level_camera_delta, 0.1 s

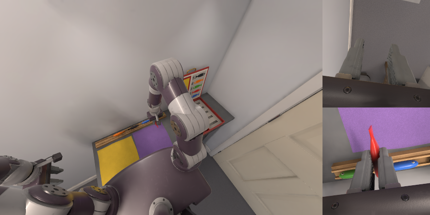R -42 686 383, -2 100 0, -89 -2 -46, 13. L -466 578 39, 1 100 0, 47 -1 -88, 38. Base. Camera 796, 0 80 60, 100 0 0

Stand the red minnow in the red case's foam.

R565500522500531499496 L500500500500500500500 B500500500
